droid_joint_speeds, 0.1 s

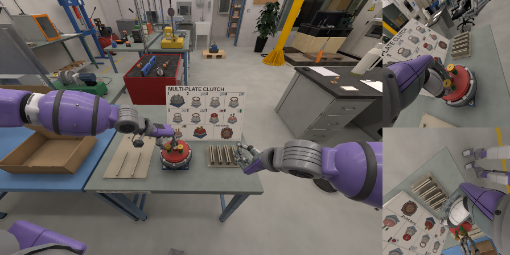R joints 89 57 -108 128 49 -44 -125, 410 -91 1021, 75 57 -33, -36 -6 -93, 14, tips 14 23 124, 24 50 125, 7 52 125, -10 43 56. L joints 106 66 -127 118 66 -27 18, 391 201 983, 0 0 -100, -72 70 0, 18, tips 14 -30 124, 24 -63 125, 6 -63 125, -10 -42 56. Torso joints 539. Base. Head 14 45. Camera 84 20 1437, 69 17 -70, 24 -97 0

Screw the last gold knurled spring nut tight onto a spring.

[-0.01, -0.01, 0.00, -0.01, -0.01, -0.01, 0.01, 0.86, 0.000, 0.000, 0.000, 0.000, 0.000, 0.000, 0.000, 0.000, 0.000, 0.000, 0.000, 0.000, -0.15, -0.07, 0.19, -0.41, 2.09, -0.13, -2.78, 0.97, 0.000, 0.000, 0.000, 0.000, 0.000, 0.000, 0.000, 0.000, 0.000, 0.000, 0.000, 0.000, 0.001, 0.000, 0.000, 0.00, 0.00, 0.00]
